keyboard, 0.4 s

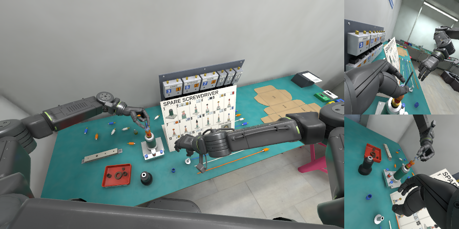R 50 534 211, 0 100 0, -83 0 56, 31, tips 13 18 105, 20 61 105, 5 61 105, -8 34 56, -18 33 50. L -117 476 310, 52 47 -71, -81 1 -59, 3, tips 13 -28 104, 13 -50 105, 5 -37 62, -9 -34 56, -18 -33 50. Base. Head 4 52. Camera 700, 0 79 61, 100 0 0

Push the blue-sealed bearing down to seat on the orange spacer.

R> x1 L> f9 s1 x3 thumb 0 -2 0 index 0 2 0 middle 1 0 1 ring 0 0 1
